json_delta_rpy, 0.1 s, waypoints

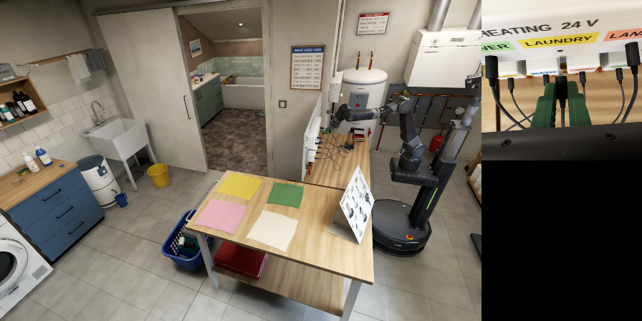R 717 208 339, 52 0 -85, 0 -100 0, 13. Base. Camera 601 1948 1252, 37 -74 -56, -92 -39 -9

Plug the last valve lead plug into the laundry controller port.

{"arm": {"position": {"x": 2.9, "y": 0.0, "z": -0.6}, "rotation": {"roll": 0.0, "pitch": -0.2, "yaw": 0.3}, "grip": 0.00}}
